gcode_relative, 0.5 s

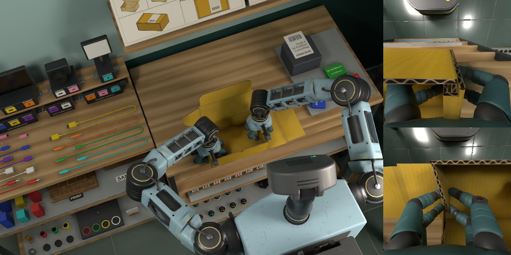R 474 -81 845, 0 0 -100, 1 100 0, 3, tips 17 -9 129, 19 10 130, -19 5 128, -19 -14 131. L 460 116 814, 0 0 -100, 1 100 0, 10, tips 19 15 109, 19 -12 108, -19 -12 108, -19 15 108. Base. Camera -290 302 2504, 46 -9 -88, -32 -94 -8

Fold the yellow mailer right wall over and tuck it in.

T1 G91 G1 X-0.7 Y-14.4 Z62.5 A12.3 B0.0 C-0.6 S32.1
T1 M100 (thumb) 0.9 -11.7 1.4
T1 M100 (index) 0.0 11.8 1.2
T1 M100 (middle) 0.0 15.6 1.6
T1 M100 (ring) 0.0 -7.1 0.1
T2 G91 G1 X0.0 Y-0.1 Z0.0 A0.0 B0.0 C0.0 S0.0
T2 M100 (thumb) 0.0 -4.2 -2.1
T2 M100 (index) 0.0 5.1 -2.8
T2 M100 (middle) 0.0 5.4 -3.5
T2 M100 (ring) 0.0 -5.1 -2.1
